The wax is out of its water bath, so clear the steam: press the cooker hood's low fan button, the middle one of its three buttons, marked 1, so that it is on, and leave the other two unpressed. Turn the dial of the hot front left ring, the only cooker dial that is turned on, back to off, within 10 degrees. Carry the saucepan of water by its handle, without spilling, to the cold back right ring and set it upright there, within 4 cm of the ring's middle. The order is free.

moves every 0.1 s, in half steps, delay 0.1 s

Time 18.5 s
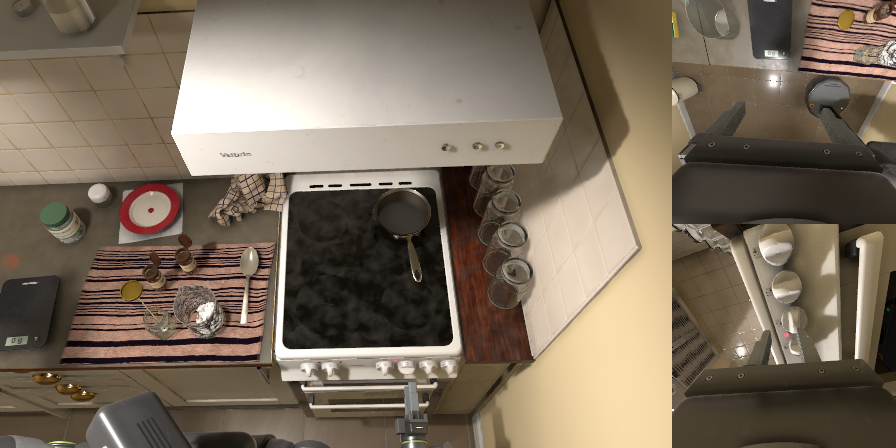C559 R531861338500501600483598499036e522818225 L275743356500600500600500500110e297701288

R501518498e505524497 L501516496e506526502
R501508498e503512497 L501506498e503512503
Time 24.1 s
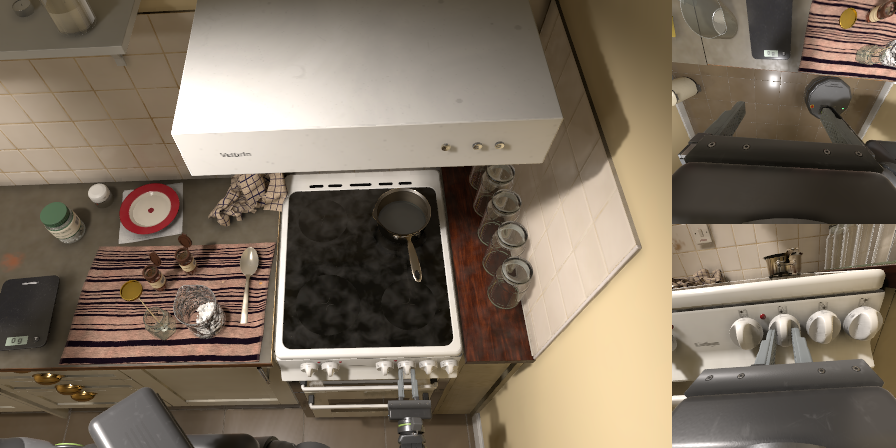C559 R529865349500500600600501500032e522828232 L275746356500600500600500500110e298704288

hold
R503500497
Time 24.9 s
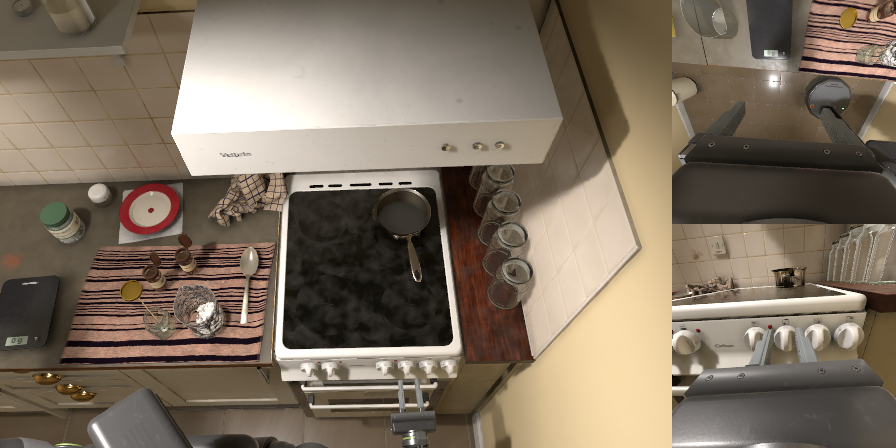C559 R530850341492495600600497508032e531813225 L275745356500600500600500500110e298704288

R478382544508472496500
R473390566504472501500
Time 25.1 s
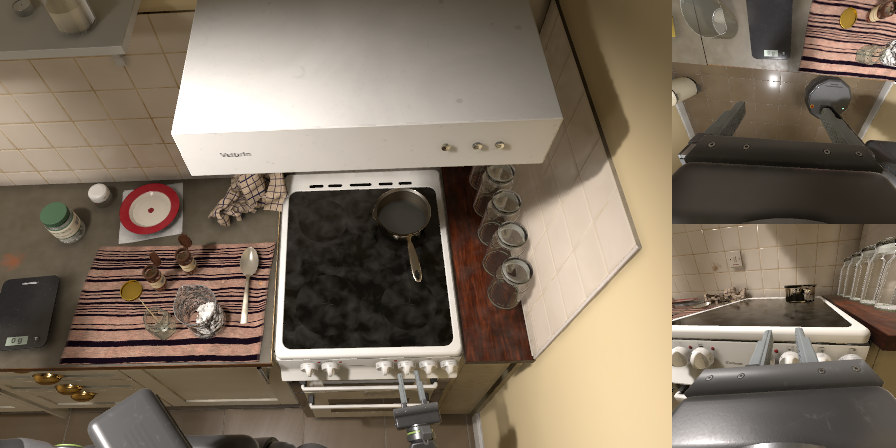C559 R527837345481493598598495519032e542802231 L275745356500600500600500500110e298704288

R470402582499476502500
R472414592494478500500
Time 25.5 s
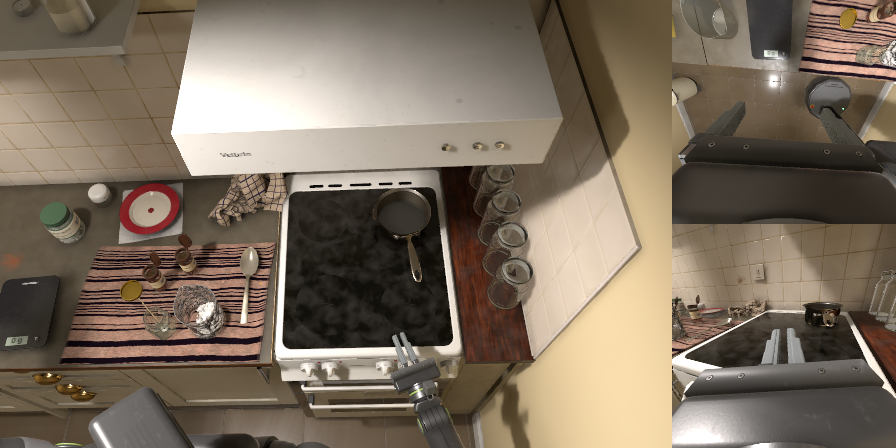C559 R521818366464497593593497536000e557786252 L276745356500600500600500500110e298704288

R480418595485490496500
R484414591484494494500
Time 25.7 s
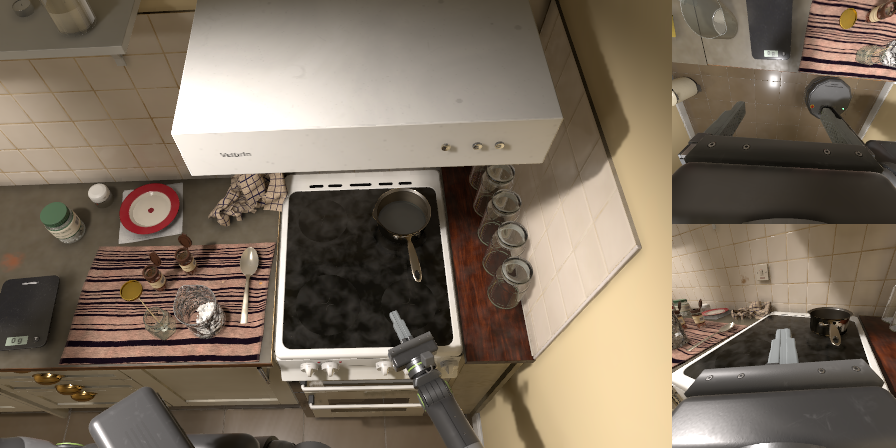C559 R519809377460503592592497540000e561778262 L276745356500600500600500500110e298704288

R487412581485496493500
R490412570488500493500
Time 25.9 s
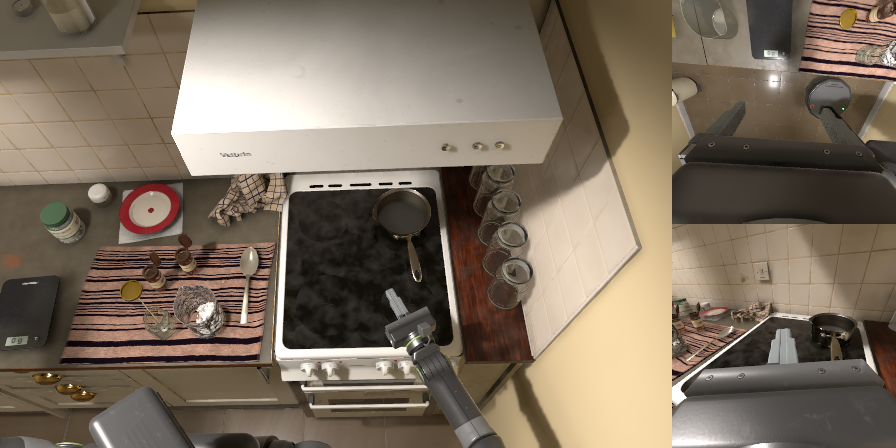C559 R517799387458509590591497542000e562771271 L276745356500600500600500500110e298704287

R495406561486504491500
R502392557485508490500
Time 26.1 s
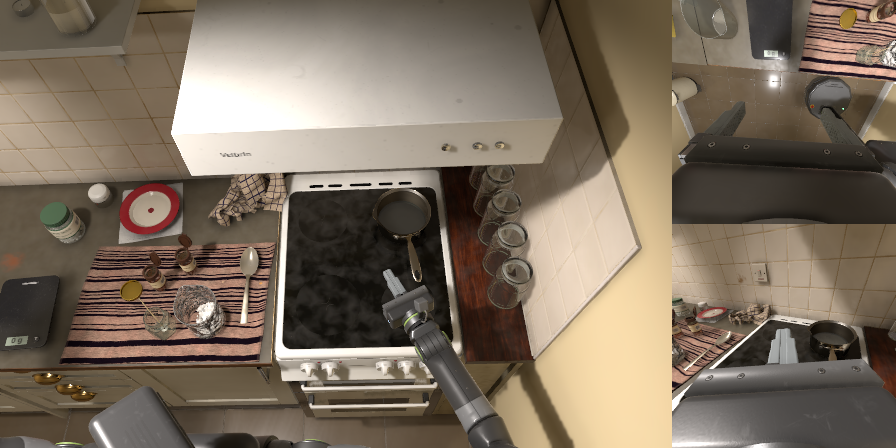C559 R516789394460516590591496541000e562766277 L276745356500600500600500500110e298705287

R505384544485512490500
R508380528488514490500
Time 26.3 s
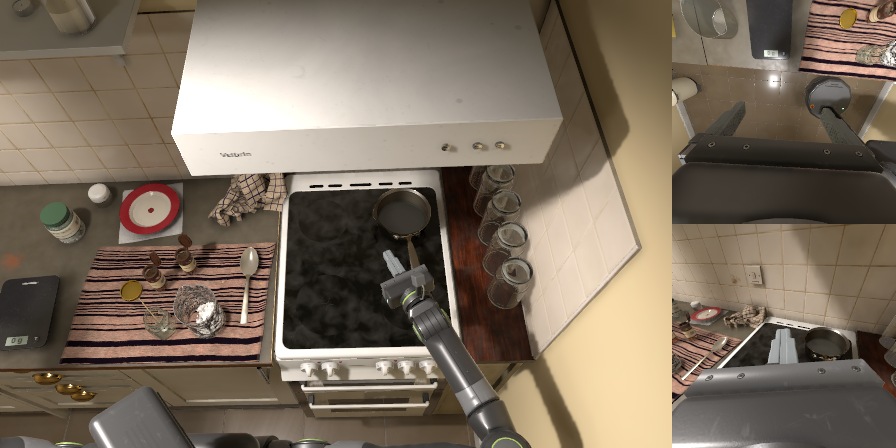C559 R517776400464523590592495538000e562759281 L276745356500600500600500500110e298705287

R514378514488516490500
R520380498489518491500
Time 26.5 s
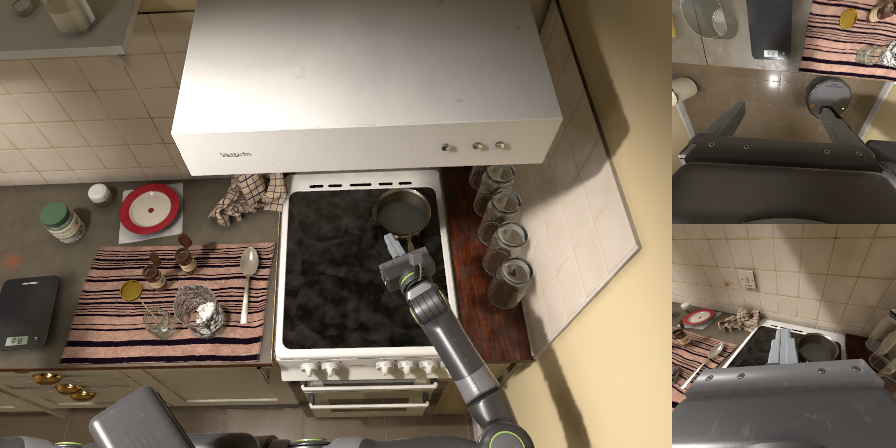C559 R518763402471529591594493532000e561755284 L275745356500600500600500500110e298705287

R524380484491518492500
R529378472494520495500
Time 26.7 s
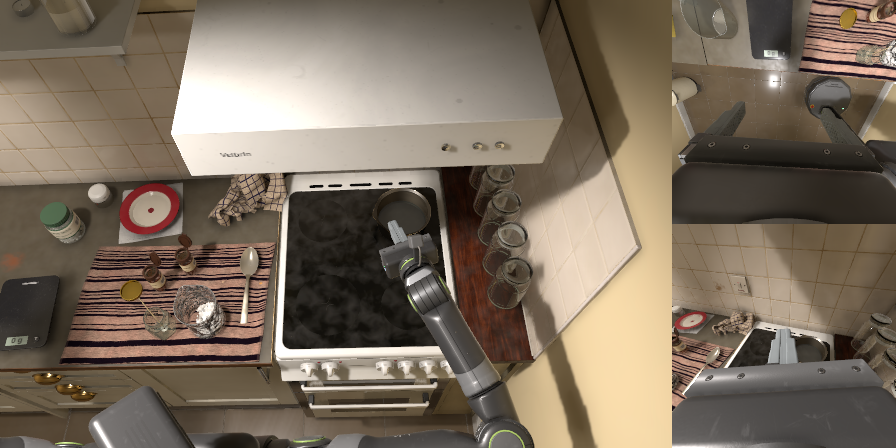C559 R521749401478534592596491526000e560752286 L275745356500600500600500500110e298705287

R531380460495520496500
R536382451497520497500
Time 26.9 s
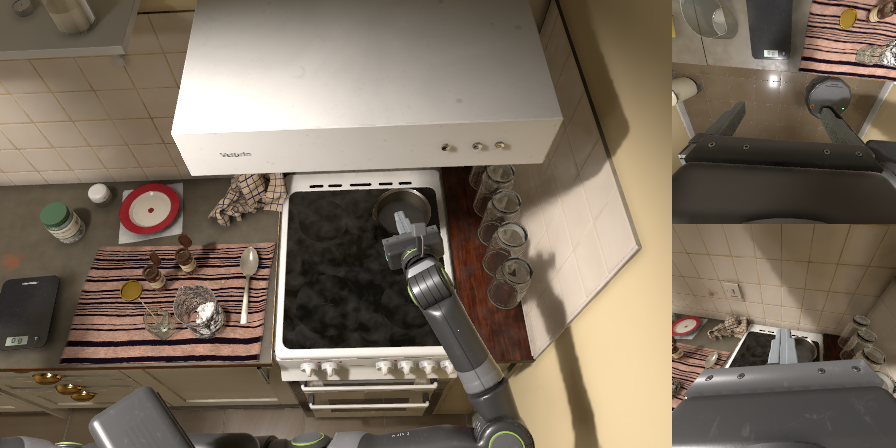C559 R524736397486536592598490519000e560750288 L275745356500600500600500500110e298705287

R538386446500518500500
R540390440504516501500
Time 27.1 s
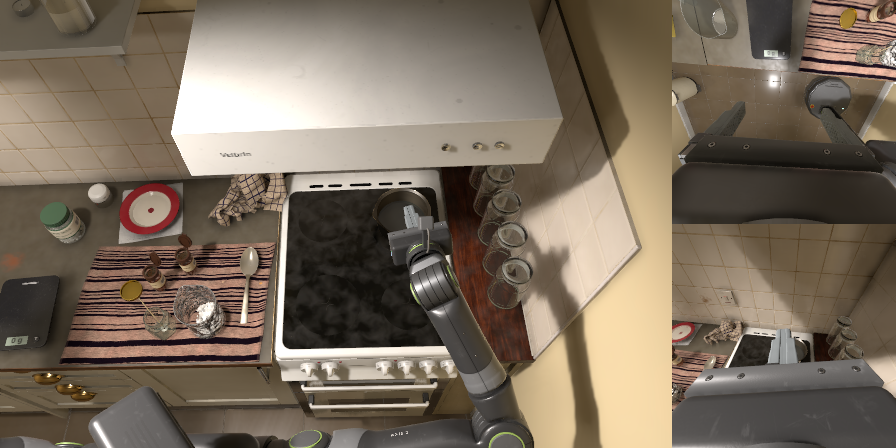C559 R528723391493536593599490512000e559748290 L275745356500600500600500500110e298705287

R541390438509514502500
R544388438515512504500
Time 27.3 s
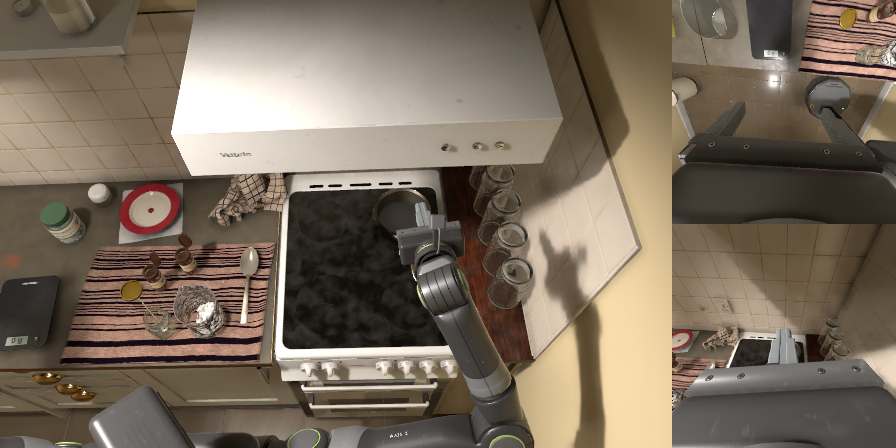C559 R533710384497534594599491506000e559746290 L275745356500600500600500500110e298705287

R546388442519508505500
R547384448525506505500
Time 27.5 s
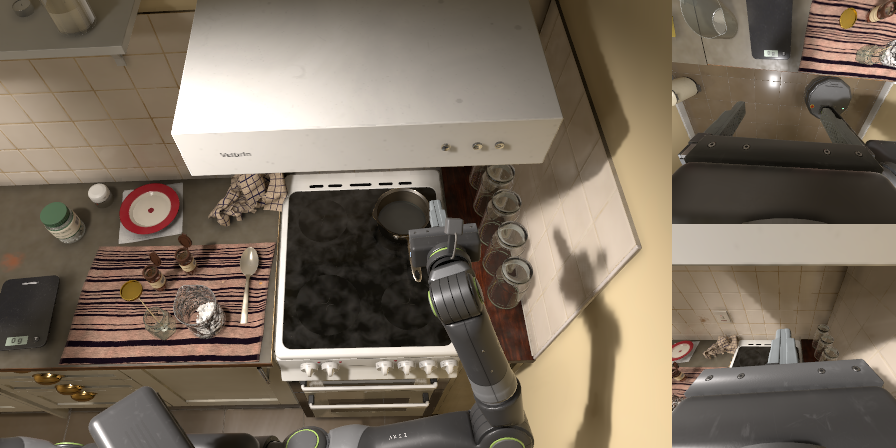C559 R538697378500527596600493502000e558744291 L275745356500600500600500500110e298705287

R544386456529504503500
R540398471529502503500
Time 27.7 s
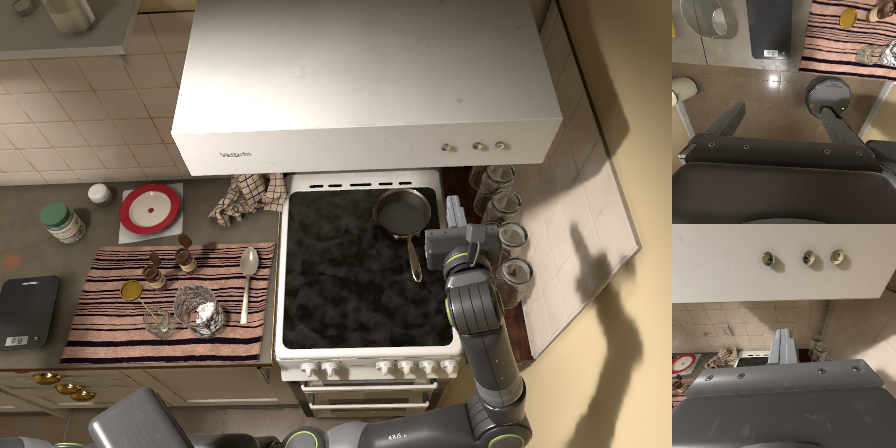C559 R543685373501517599600495500000e557743296 L276745356500600500600500500110e298704287

R533414483526500501500
R523434491523500498500
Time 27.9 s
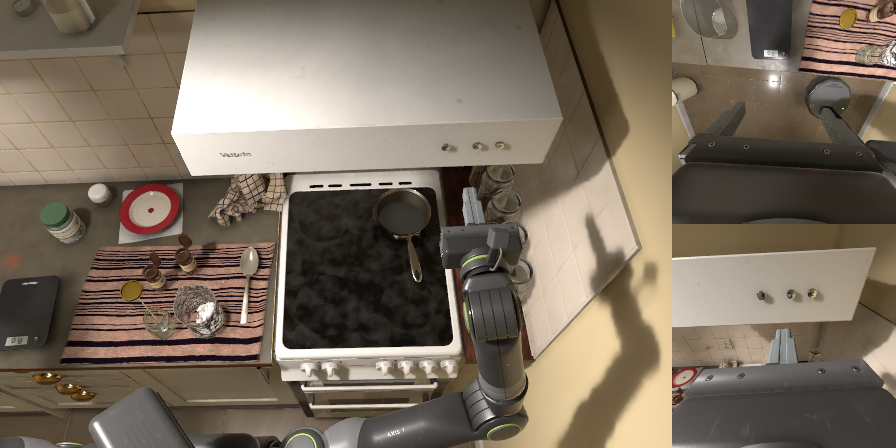C559 R547675370500508600600495500000e556742302 L276745356500600500600500500110e298704287

R515454494517500499500
R507476495
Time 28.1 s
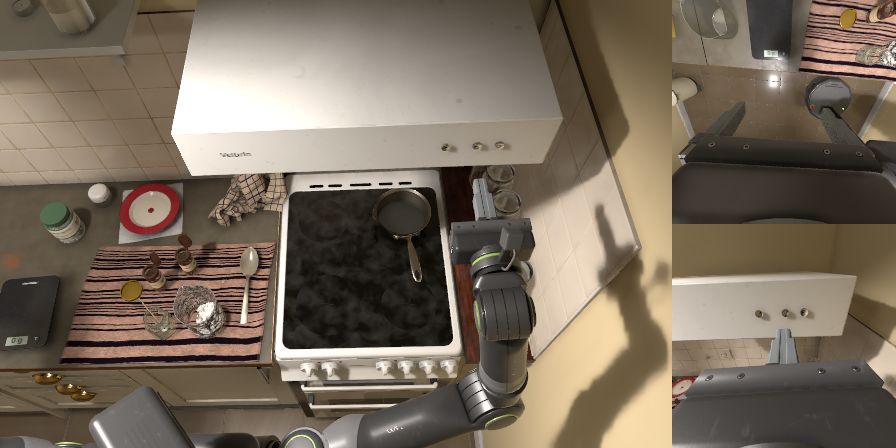C559 R549670370500501600600495500000e555741304 L276745356500600500600500500110e298705287

hold
hold
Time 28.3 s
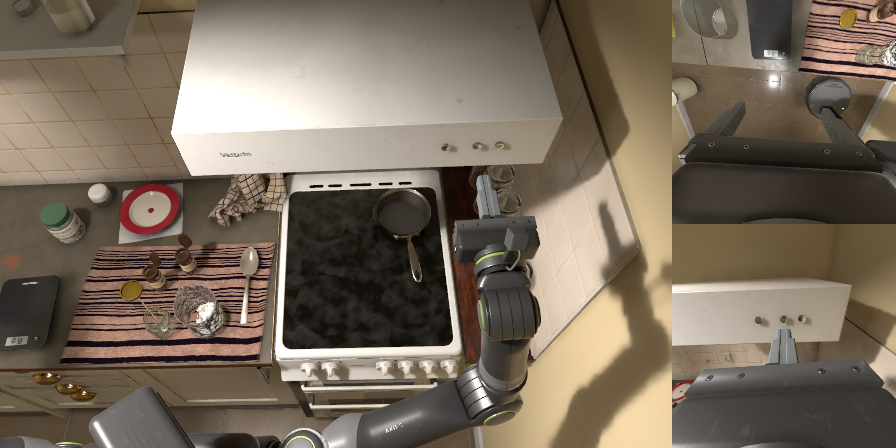C559 R549669370500500600600495500000e555740305 L276745356500600500600500500110e298705287

hold
hold
R501500514
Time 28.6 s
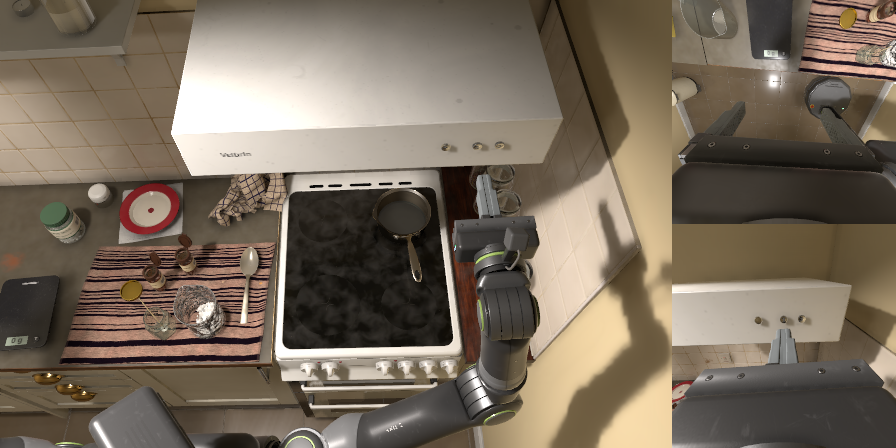C559 R549669370500500600600495500000e555740305 L276745356500600500600500500110e298705287

R500500531
R498498543
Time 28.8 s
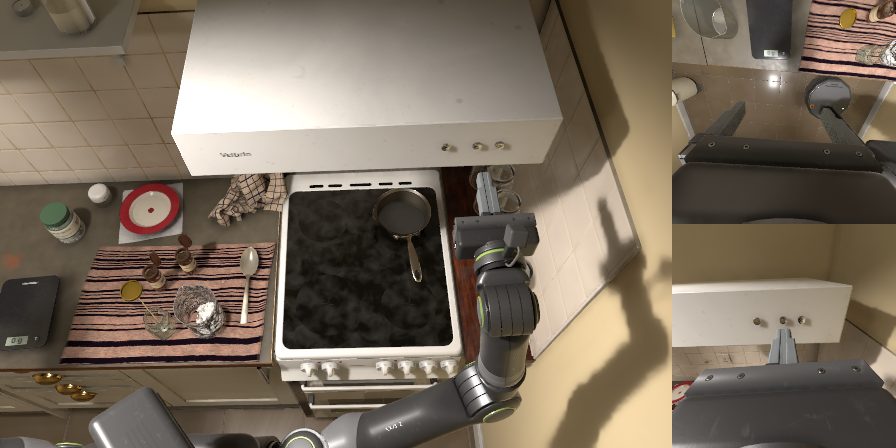C559 R549669374500500600600495500000e554741308 L276745356500600500600500500110e298705287

R498498546
R499498538
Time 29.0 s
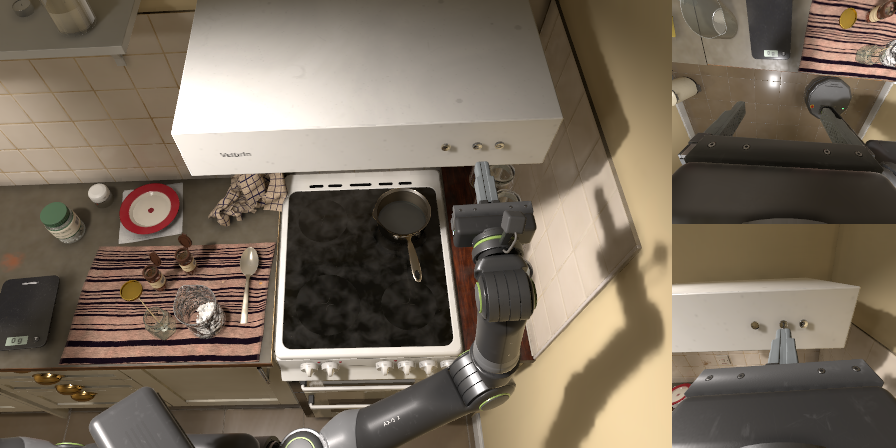C559 R549669379500500600600495500000e552741314 L276745356500600500600500500110e298704287

R500498528
R500498518
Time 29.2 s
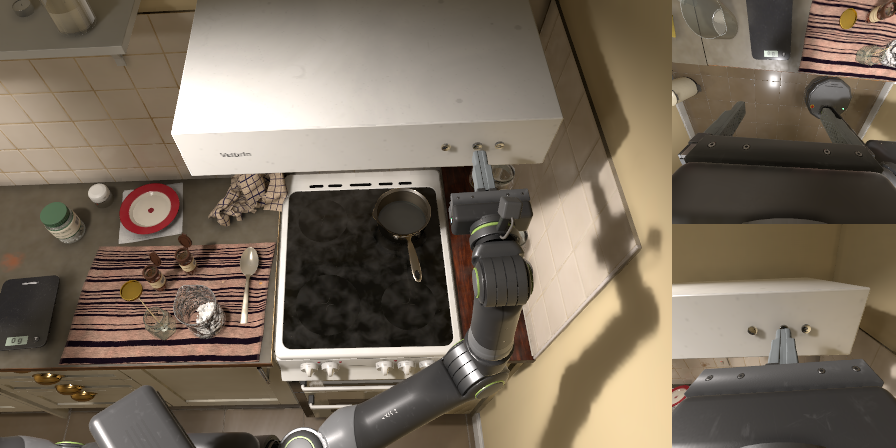C559 R549669383500500600600495500000e550741317 L275746356500600500600500500110e298705287

R500498513
R501498508
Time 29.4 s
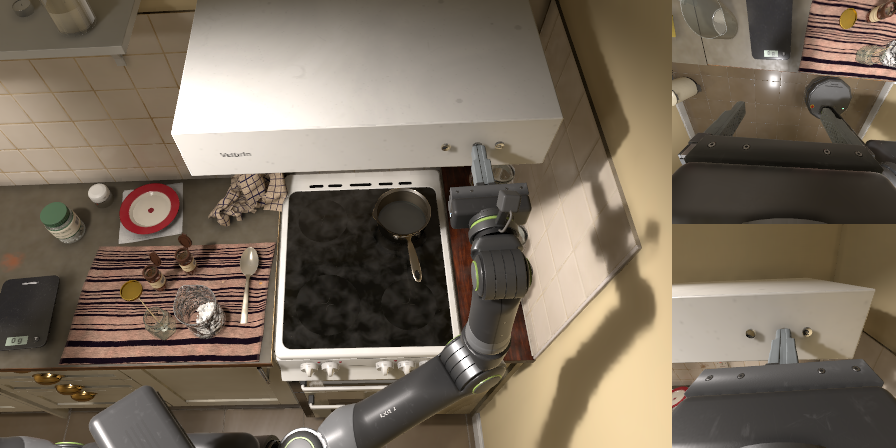C559 R549669385500500600600495500000e549741319 L276745356500600500600500500110e298705287

R499500504
hold
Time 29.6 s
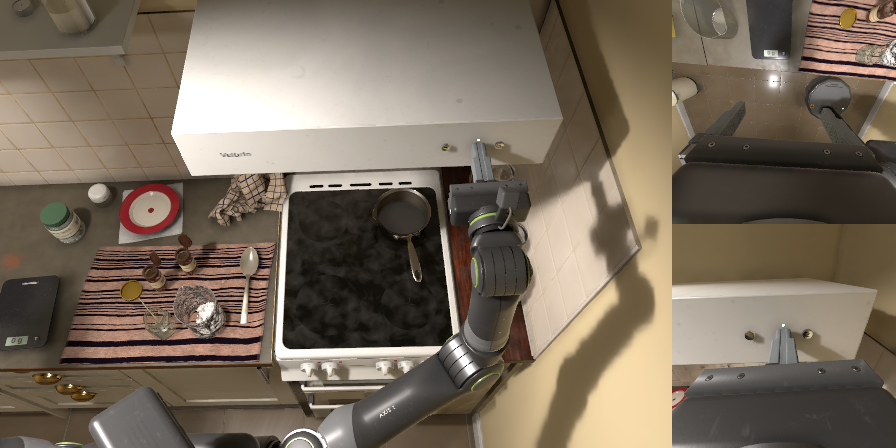C559 R549669386500500600600495500000e549741319 L275745356500600500600500500110e298705287

R500500497
R500500484
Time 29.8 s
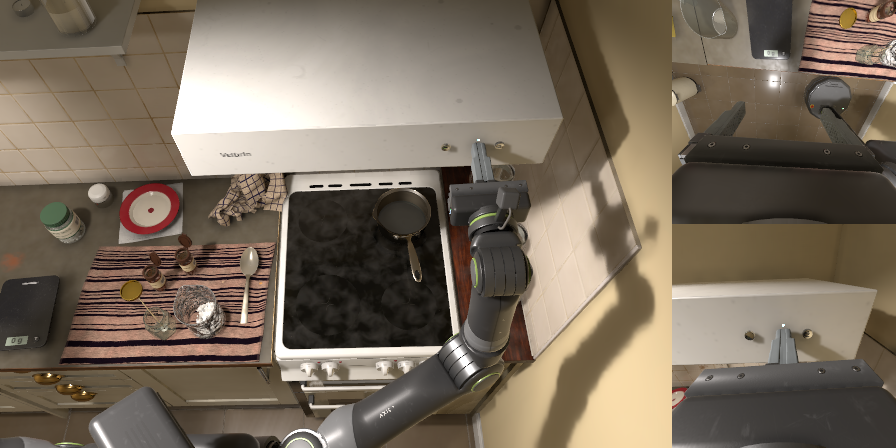C559 R549669385500500600600495500000e549741319 L276745356500600500600500500110e298705287

R500500466502500501540
R499498442502500501540
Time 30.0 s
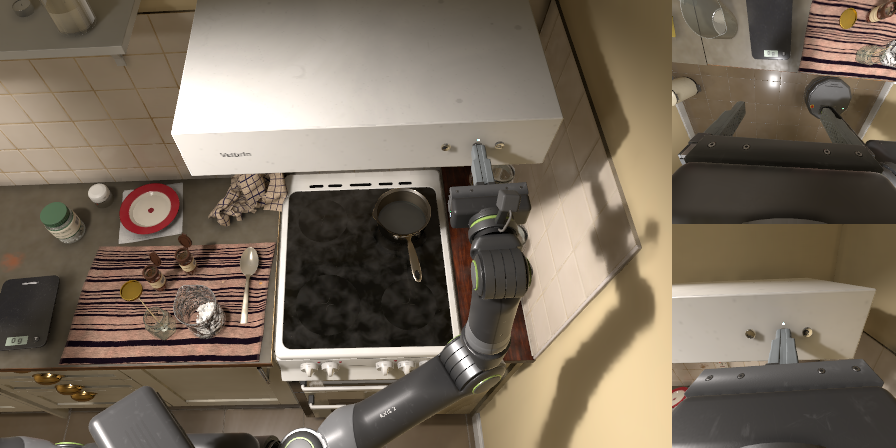C559 R549669383500500600600495500000e551741316 L275746356500600500600500500110e298705287

R499496426501500498540
R499498426501500498540
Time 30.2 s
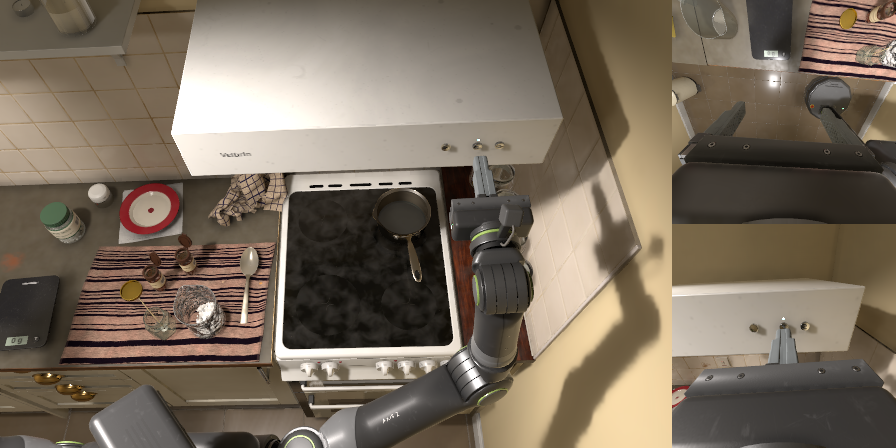C559 R549669375501499600600495499005e554741309 L276745356500600500600500500110e298705287

R499500439500500500540
R499500467499500502540
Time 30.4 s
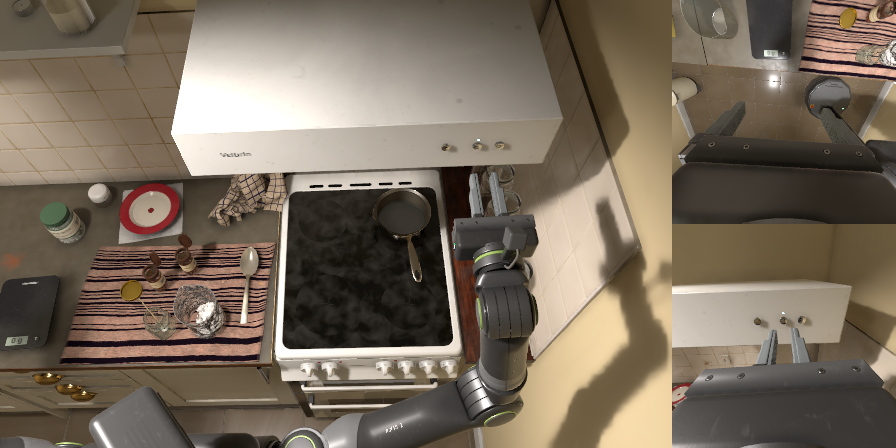C559 R549669368501499600600495499033e556741301 L276745355500600500600500500110e298705287

R498500493500500500527
hold
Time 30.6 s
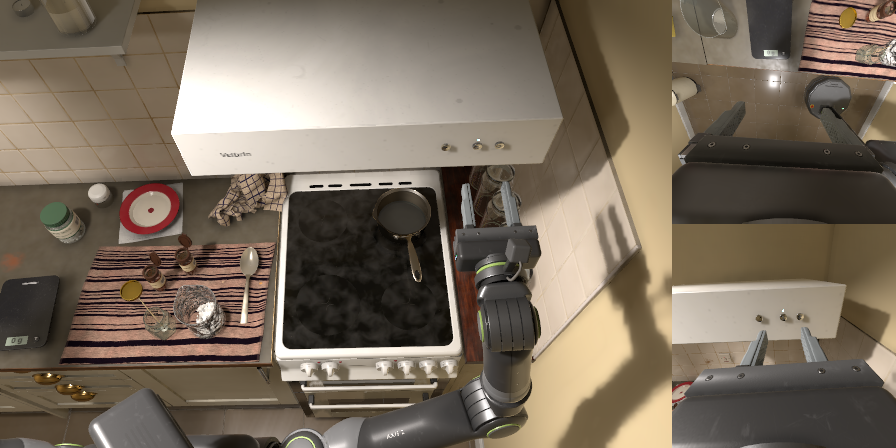C559 R549669367501499600600495499061e556741300 L276745356500600500600500500110e298704288

hold
hold
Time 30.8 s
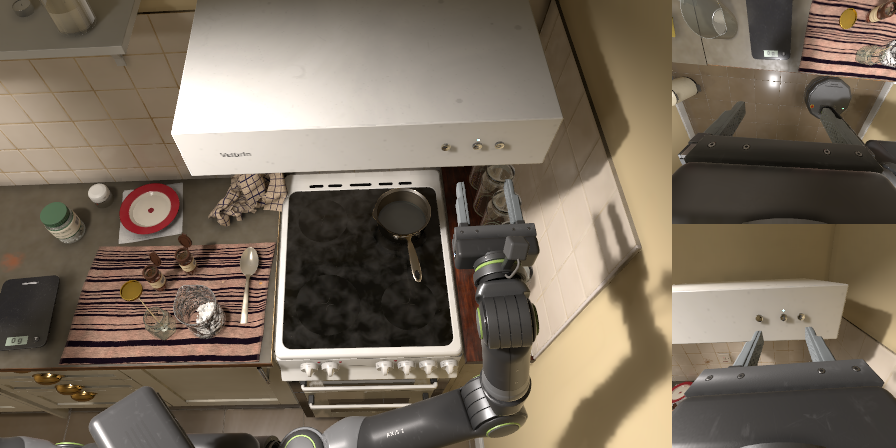C559 R549669368501499600600495499060e556741300 L275746356500600500600500500110e298704288

R499496492500500500500
hold
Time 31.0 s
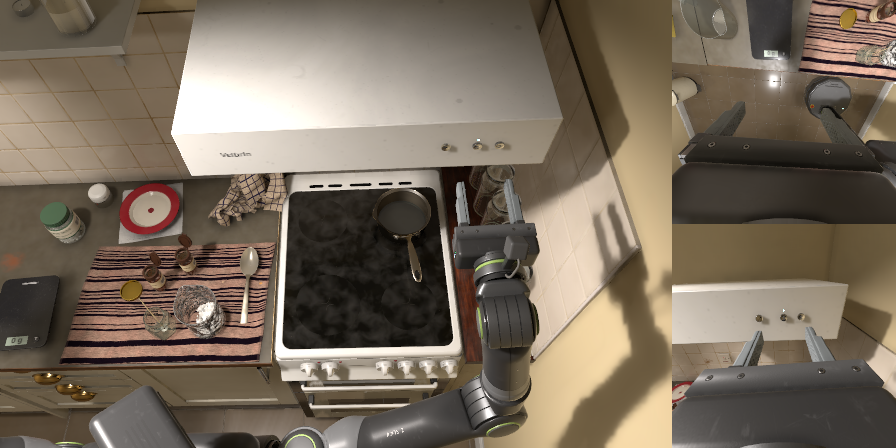C559 R549669367501499600600495499060e556741300 L276745356500600500600500500110e298705287

hold
R500500500
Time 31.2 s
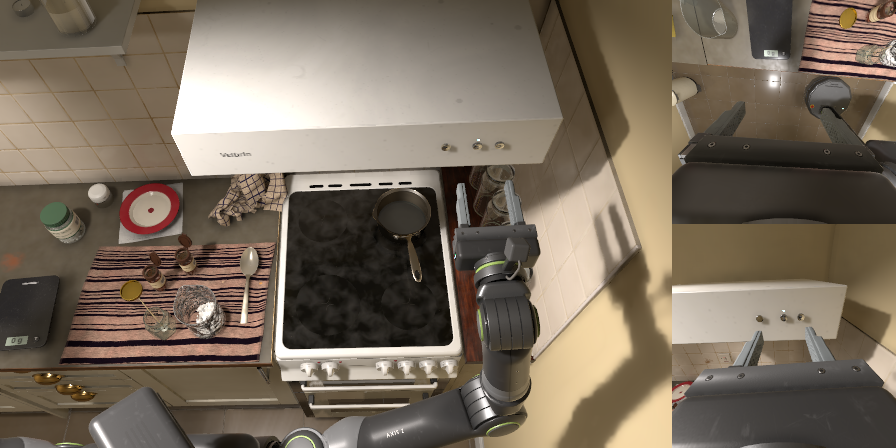C559 R549669367501499600600495499060e556741300 L276745356500600500600500500110e298705287

hold
hold
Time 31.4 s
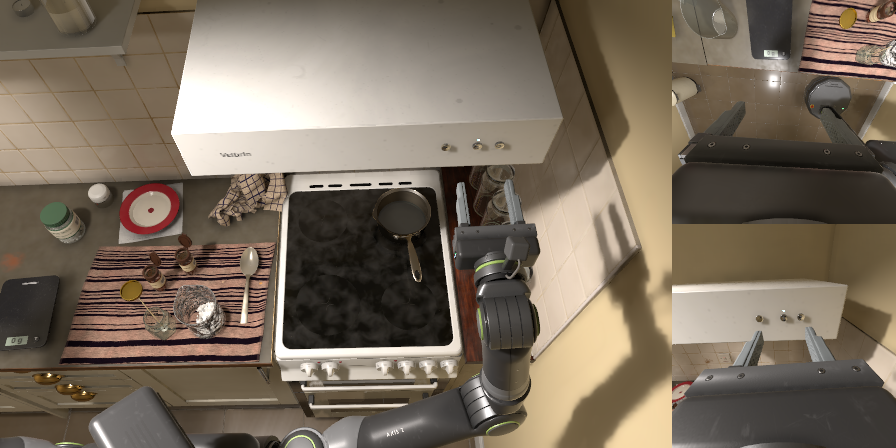C559 R549669367501500600600495499060e556741300 L276745356500600500600500500110e298705287

hold
hold
hold
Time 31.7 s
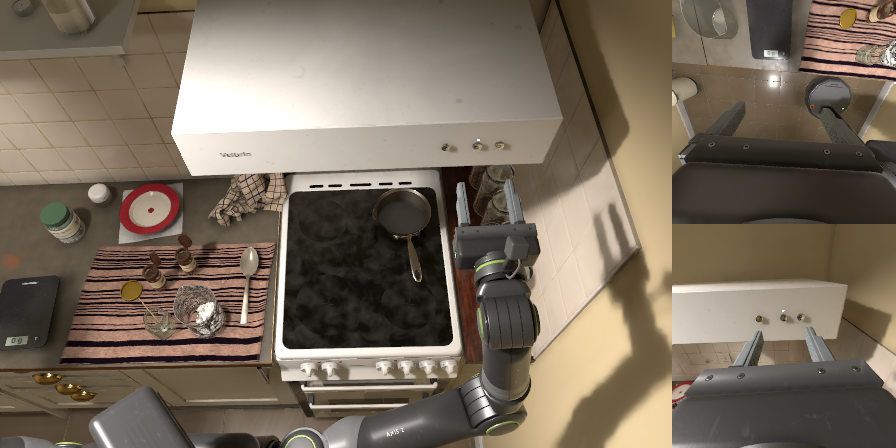C559 R549669367501499600600495499060e556741300 L276745356500600500600500500110e298705287

R500500497
hold
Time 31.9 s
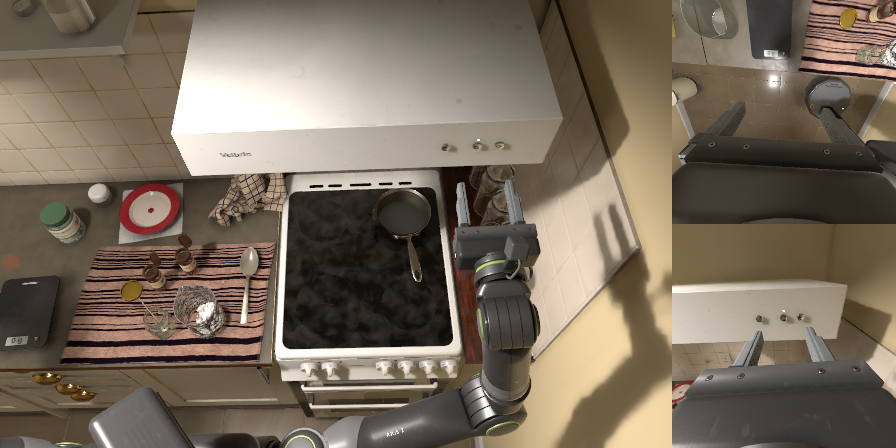C559 R549669367501500600600495499060e556741300 L276745356500600500600500500110e298705287

hold
hold
